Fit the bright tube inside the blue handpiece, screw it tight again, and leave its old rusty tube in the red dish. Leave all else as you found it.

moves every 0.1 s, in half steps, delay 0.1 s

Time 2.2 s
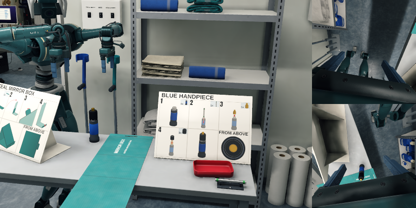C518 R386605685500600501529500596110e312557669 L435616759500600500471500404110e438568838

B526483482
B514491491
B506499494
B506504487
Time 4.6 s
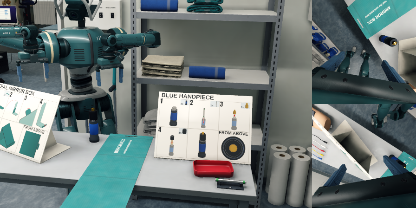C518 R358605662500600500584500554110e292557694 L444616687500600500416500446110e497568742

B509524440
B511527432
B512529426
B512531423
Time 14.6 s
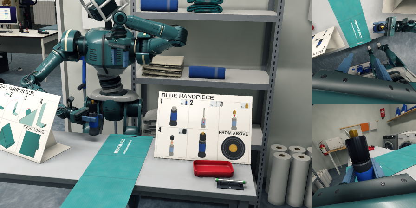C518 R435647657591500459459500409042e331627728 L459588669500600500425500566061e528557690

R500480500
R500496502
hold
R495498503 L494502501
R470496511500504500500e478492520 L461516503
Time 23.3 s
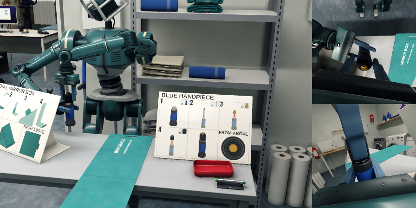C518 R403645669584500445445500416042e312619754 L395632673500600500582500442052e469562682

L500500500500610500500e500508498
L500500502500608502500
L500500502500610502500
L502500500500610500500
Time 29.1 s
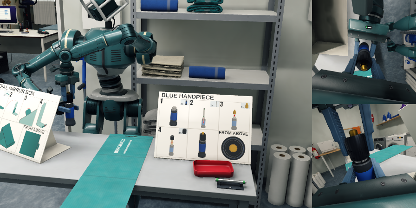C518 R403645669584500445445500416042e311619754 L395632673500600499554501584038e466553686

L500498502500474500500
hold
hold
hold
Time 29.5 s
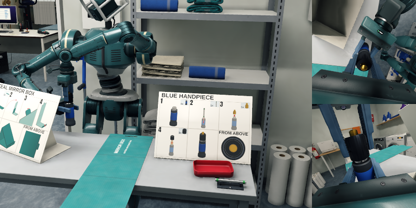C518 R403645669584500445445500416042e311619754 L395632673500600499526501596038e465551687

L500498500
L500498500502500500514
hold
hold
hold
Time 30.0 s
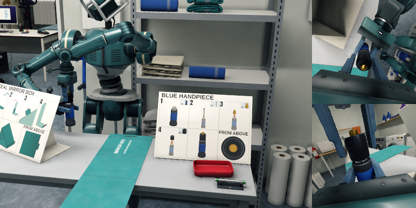C518 R403645669584500445445500416042e312619754 L395632673500600500526500596052e465552687

L502500500500524500500
L502500500500568500500
L500500500500600500500
L500500500500608500500
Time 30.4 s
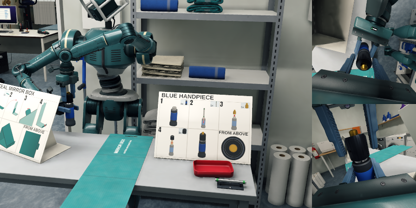C518 R403645669584500445445500416042e312619754 L395632673500600500564500577052e466554685

L500500502500608500500
L500500502500610500500
L500500500500610502500
L502500500500610502500
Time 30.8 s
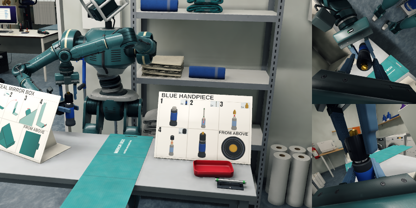C518 R403645669584500445445500416042e312619754 L395632673500600500598500518052e467558683

L502500500500610500500e505512495
L500500500500612500500
L498500502500612500500
L500500500500610502500
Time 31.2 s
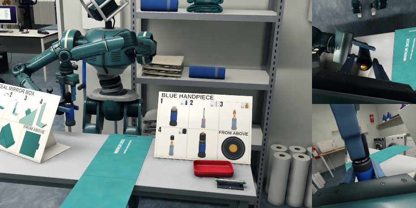C518 R403645669584500445445500416042e312619754 L395632673500600500575500434052e469562682

L502500500500610502500
L502500500500610500500
L500500502500608500500
L500500500500610500500
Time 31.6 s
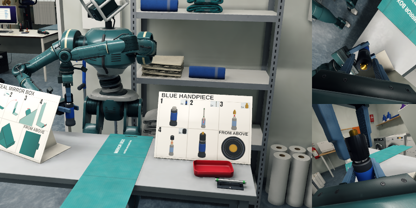C518 R403645669584500445445500416042e312619754 L395632673500600500505500400052e469566680

L500500500500610500500
L500500500500610500500
L500500500500610502500
L502500500502610502500
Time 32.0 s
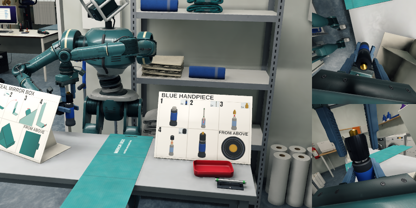C518 R403645669584500445445500416042e312619754 L395632673500600500439500421052e470568680

L502500500500610500500
L500500502500610500500e500504500
L498500502500610500500
L500500500500610500500
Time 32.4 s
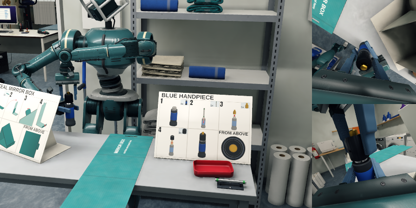C518 R403645669584500445445500416042e312619754 L395632673500600500400500499052e470571679

L500500500500610500500
L500498500500610500500
L500500502500610500500
L500500502500610500500
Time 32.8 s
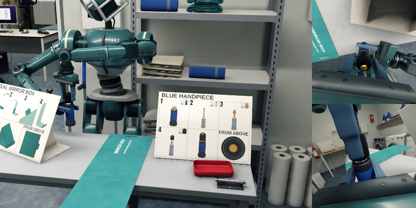C518 R403645669584500445445500416042e312619754 L395632673500600500430500571052e470573679

L502500500500586500500
L500500500500544500500
hold
hold
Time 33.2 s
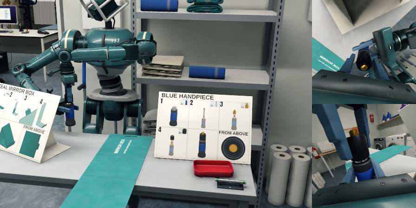C518 R403645669584500445445500416042e312619754 L395632673500600500463500593052e470574679

L500498500500498500460
L502498500500500500460
L502500500500500500460
L500500502500500500460
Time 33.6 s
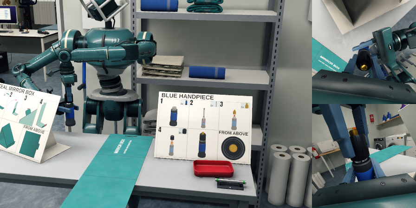C518 R403645669584500445445500416042e312619754 L395632673500600500463500593039e470574679

hold
hold
L500500500500476500500
L500500500500432500500
L500500500500402500500
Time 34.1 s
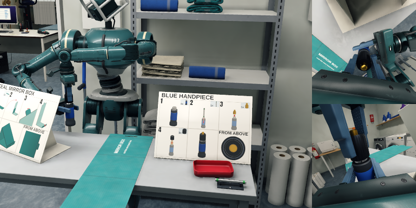C518 R403645669584500445445500416042e311619754 L395632673500600500443500582039e470574679

L500500500500392500500e500486502
L502500500500390500500
L502500502500390500500
L500500502500388500500
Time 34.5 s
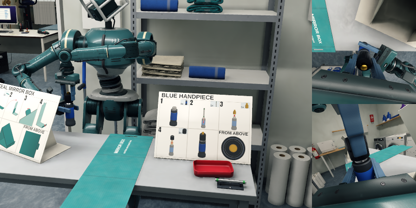C518 R403645669584500445445500416042e312619754 L395632673500600500404500527039e470572679

L500500502500390498500
L500500502500390498500
L500500500500390498500
L500500500500388500500
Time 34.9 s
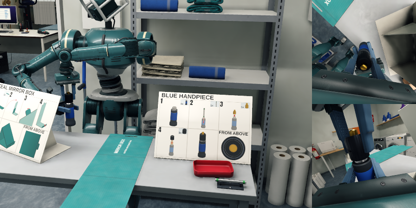C518 R403645669584500445445501416042e312619754 L395632673500600500419500441039e470569680

L500500502500388500500
L502498502500390498500
L500498502500390498500e495482505
L500500502500390498500
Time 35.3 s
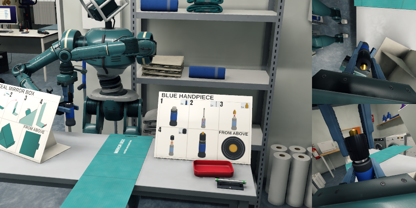C518 R403645669584500445445501416042e312619754 L395632673500600500477500403039e470568680

L500500502502390500500
L500500500502390500500
L500498500502390500500
L500498502500388498500
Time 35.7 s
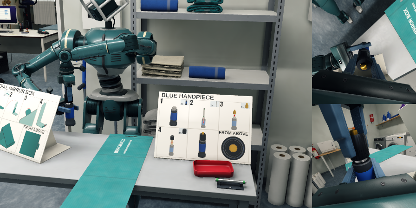C518 R403645669584500445445501416042e311619754 L395632673500600500553500415039e469564681

L500500502500388498500e492478509
L500500502502390500500
L500498500502390500500
L500498502500390500500
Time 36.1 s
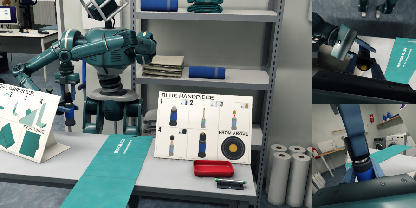C518 R403645669584500445445500416042e311619754 L395632673500600500599500490039e468559683

L500500502500390500500
L500500502500390500500
L500498500502390500500
L500498500502390500500
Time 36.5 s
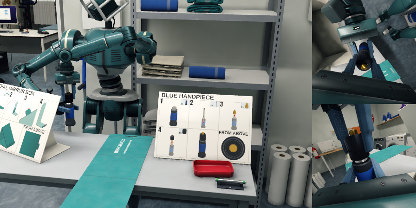C518 R403645669584500445445500416042e312619754 L395632673500600500577500564039e467555684

L500498500500388498500
L500500502500412498500
L500500502500456500500
hold
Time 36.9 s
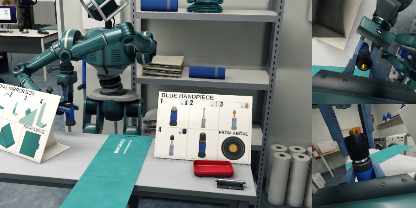C518 R403645669584500445445500416042e312619754 L395632673500600499527501596039e465552686

L500498500502500500500
hold
hold
L500500502500500500513
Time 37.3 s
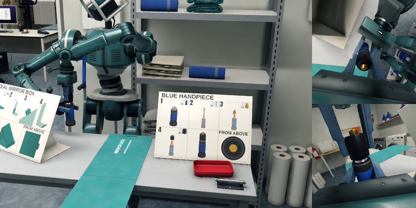C518 R403645669584500445445501416042e312619754 L395632673500600500527500596039e465552686

hold
hold
hold
L502500500502524500500
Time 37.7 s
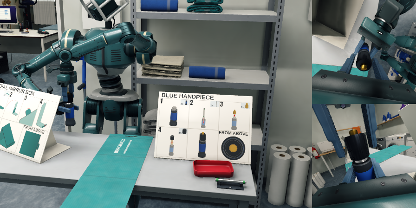C518 R403645669584500445445500416042e312619754 L395632673500600500527501596052e465552686

L502500500500566500500
L500500500500596500500
L500500500500606500500
L500500500500608500500
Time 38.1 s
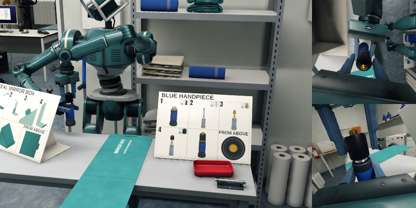C518 R403645669584500445445500416042e312619754 L395632673500600500570500571052e466555685

L502500500500608500500
L500500500500608502500e505516493
L500500500500608502500
L500500502500608500500
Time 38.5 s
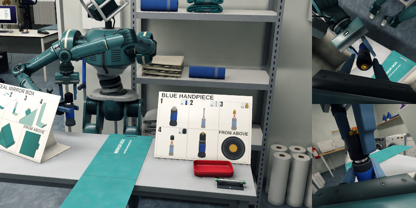C518 R403645669584500445445500416042e312619754 L395632673500600500600500491052e468560683

L502500500500608500500
L500500500500608502500
L500500500500608502500
L500500502500608500500
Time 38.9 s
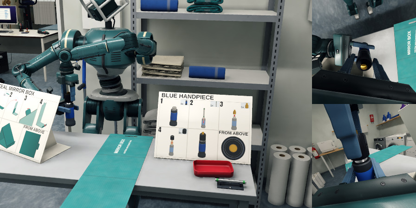C518 R403645669584500445445500416042e312619754 L395632673500600500571500430052e469563681

L502500500500608500500
L500500500500586500500
L500500500500542500500
L500500502500512500500
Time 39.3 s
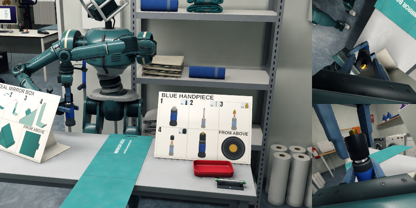C518 R403645669584500445445500416042e311619754 L395632673500600500512500401052e470566680

hold
L500498500500500500460
L500498500500498500460
L500500500500498500460
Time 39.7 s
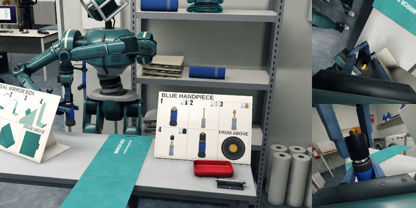C518 R403645669584500445445500416042e312619754 L395632673500600500511500401039e469566680

L500500500500500500461
hold
hold
L502500502500476500500
L502500502500434500500e499484504
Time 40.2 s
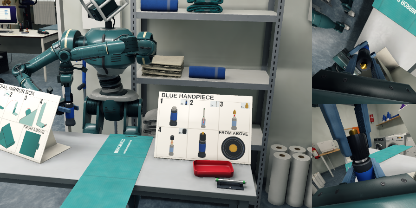C518 R403645669584500445445500416042e312619754 L395632673500600500511500401038e469566680

L500500500500404500500
L500500502500394500500
L500500502500392500500
L500500502500392498500
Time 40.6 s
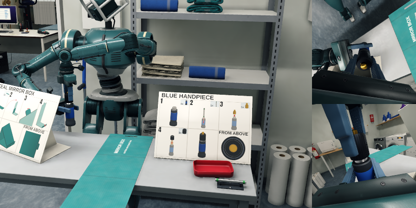C518 R403645669584500445445500416042e311619754 L395632673500600500572500431038e469562681

L500498502500392498500
L500500502500392498500
L500500502500392500500
L500500502500390498500
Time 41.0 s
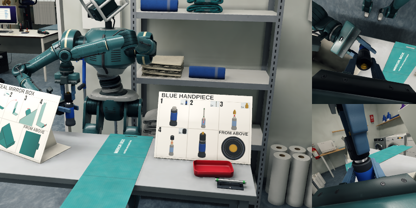C518 R403645669584500445445501416042e312619754 L395632673500600500600500502038e468559683

L500500502502392498500
L500498502502392500500e490476512
L500498502500392500500
L500498502502392498500
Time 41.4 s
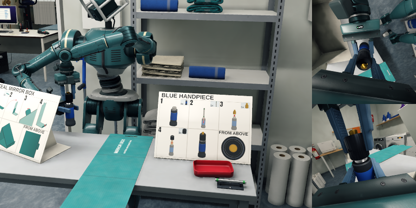C518 R403645669584500445445501416042e311619754 L395632673500600500576501566038e467555685

L500500502502414498500
L500500500500456500500
hold
hold
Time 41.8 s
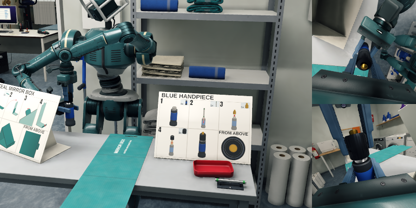C518 R403645669584500445445500416042e311619754 L395632673500600500527500596038e465552687

hold
L500496502
L500492502
L500492502
L500496500
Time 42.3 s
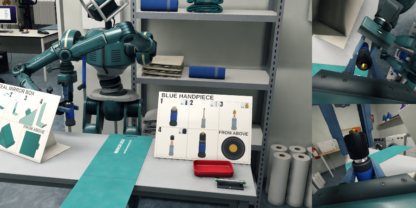C518 R403645669584500445445500416042e311619754 L395631673500600499527500596038e465551687

hold
hold
L500478500
L500454500
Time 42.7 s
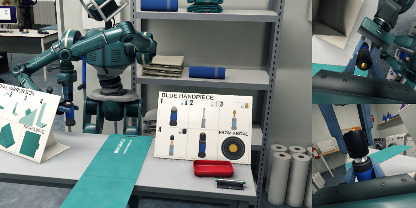C518 R403645669584500445445500416042e311619754 L395629673500600500527500596038e466550687

L502436498500502500500
L508434491502508500500
L527454464500532500500
L548484437500556500500
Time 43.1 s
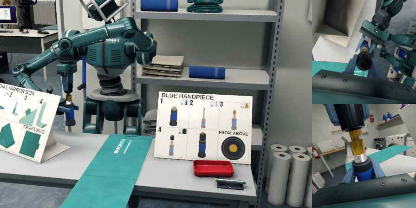C518 R403645669584500445445500416042e311619754 L396617672500600500532500595038e468547688

L562506418500570500500
L565514410500576500500
L560528417500570500500
L554542428498558500500
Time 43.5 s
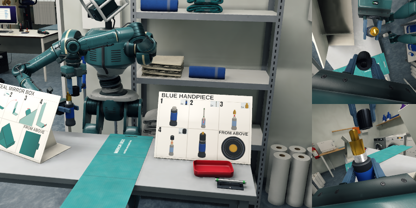C518 R403645669584500445445500416042e311619754 L409619655500600501574500567038e477552683

L543564443498540500500
L535580453498526500500
L526598466
L521606471500504500500
